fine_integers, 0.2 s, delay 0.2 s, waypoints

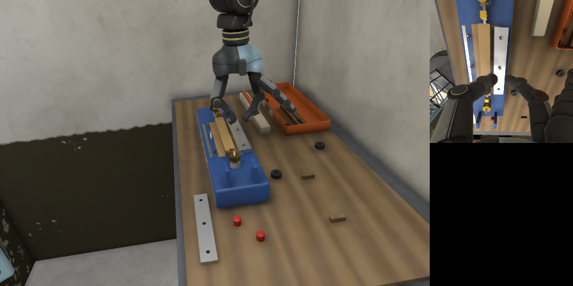R 702 -21 132, 1 -1 -100, 81 -58 1, 14, tips 0 -20 176, 30 125 156, 0 17 178, -30 124 157. Camera 197 -489 455, 57 65 -50, 72 -69 -7
70202,-2065,13209,27861,14292,51,1361,0,-1967,17581,3034,12507,15647,0,1724,17830,-3034,12440,15713

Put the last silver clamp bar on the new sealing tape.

69100,-2501,14967,26812,16173,62,1727,0,-2160,17580,3034,12530,15620,0,1924,17830,-3034,12510,15662
